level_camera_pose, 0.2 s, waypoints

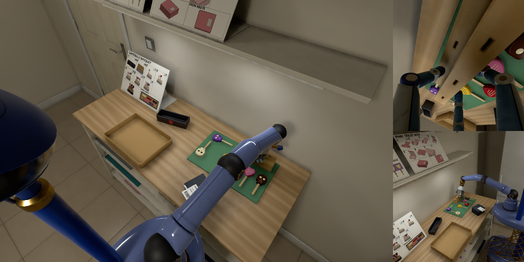R 297 937 702, -19 94 27, -60 11 -79, 59, tips 0 -38 147, 32 19 147, -32 19 147. Base. Camera 1026, 0 74 68, 100 1 0
R574734426481594527440511421059t500500500i500500500m500500500 B500500500

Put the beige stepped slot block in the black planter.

R577734424480594527442511419060m499500500
